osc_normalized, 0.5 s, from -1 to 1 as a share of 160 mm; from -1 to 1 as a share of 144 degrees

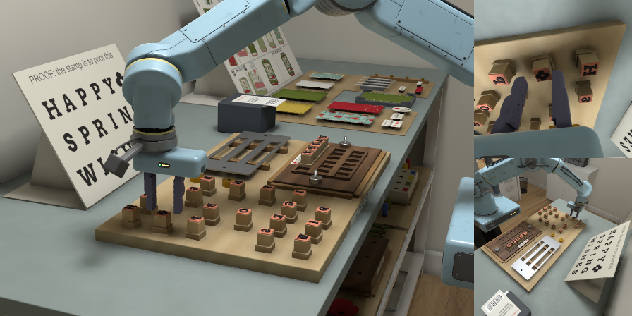R 607 351 887, 1 0 -100, 100 8 1, 32. Camera 135 1245 1287, 34 -89 -31, -93 -36 2

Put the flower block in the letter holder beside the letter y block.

[-0.022, -0.004, -0.097, 0.000, 0.000, 0.000, 0.22]
